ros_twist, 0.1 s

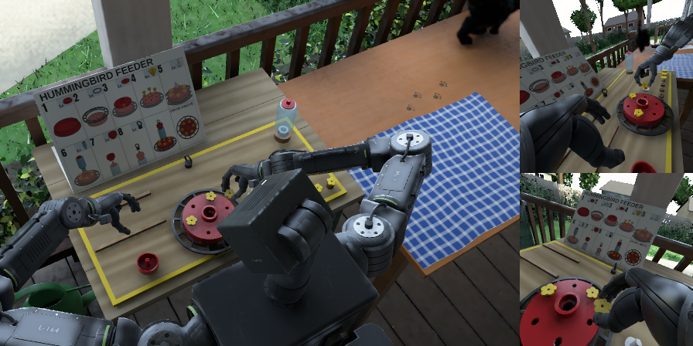R 467 -145 104, -5 44 -89, 100 9 -1, 21, tips 13 22 105, 20 55 105, 6 55 105, -8 34 48, -18 34 44. L 470 127 173, -32 -38 -87, -77 64 0, 50, tips 13 -8 104, 20 -71 105, 5 -70 105, -8 -34 55, -18 -33 50. Base. Camera -196 277 1281, 47 -36 -81, -51 -85 8

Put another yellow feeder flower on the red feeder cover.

right_twist: {linear: {x: 0.074, y: 0.174, z: -0.038}, angular: {x: 0.02, y: -0.05, z: -0.41}}
right_gripper: {position: 0.006}
right_thumb: {thumb_x: 0.000, thumb_y: 0.000, thumb_z: 0.000}
right_index: {index_x: 0.000, index_y: 0.000, index_z: 0.000}
right_middle: {middle_x: 0.000, middle_y: 0.000, middle_z: 0.000}
right_ring: {ring_x: 0.000, ring_y: 0.000, ring_z: 0.000}
right_little: {little_x: -0.004, little_y: 0.010, little_z: -0.013}
left_twist: {linear: {x: -0.001, y: 0.003, z: 0.000}, angular: {x: 0.00, y: 0.00, z: 0.00}}
left_gripper: {position: 0.050}
left_thumb: {thumb_x: 0.000, thumb_y: 0.000, thumb_z: 0.000}
left_index: {index_x: 0.000, index_y: 0.000, index_z: 0.000}
left_middle: {middle_x: 0.000, middle_y: 0.000, middle_z: 0.000}
left_ring: {ring_x: 0.000, ring_y: 0.000, ring_z: 0.000}
left_little: {little_x: 0.000, little_y: 0.000, little_z: 0.000}
cmd_vel: {linear: {x: 0.000, y: 0.000}, angular: {z: 0.00}}
